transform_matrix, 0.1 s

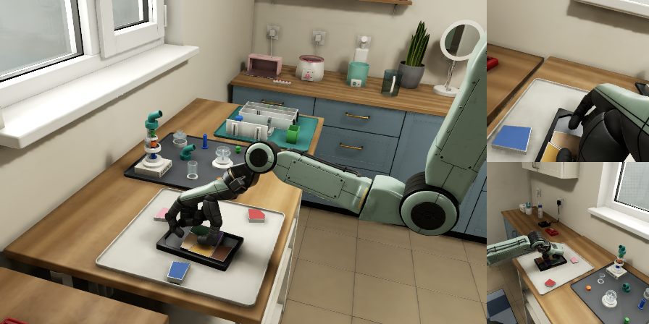R 546 226 847, -10 37 -92, 97 25 0, 21, tips 22 28 129, 23 82 131, 8 54 76, -14 52 68. Camera 12 751 1450, 53 -71 -46, -78 -63 6
matrix: -0.232 0.968 -0.099 0.546 0.894 0.252 0.370 0.226 0.383 -0.003 -0.924 0.847; gripper: 0.021; thumb: 0.022 0.028 0.129; index: 0.023 0.082 0.131; middle: 0.008 0.054 0.076; ring: -0.014 0.052 0.068

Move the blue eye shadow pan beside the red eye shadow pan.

matrix: -0.274 0.956 -0.107 0.539 0.895 0.294 0.337 0.239 0.353 -0.004 -0.935 0.858; gripper: 0.022; thumb: 0.022 0.027 0.129; index: 0.022 0.085 0.131; middle: 0.008 0.052 0.084; ring: -0.014 0.051 0.074
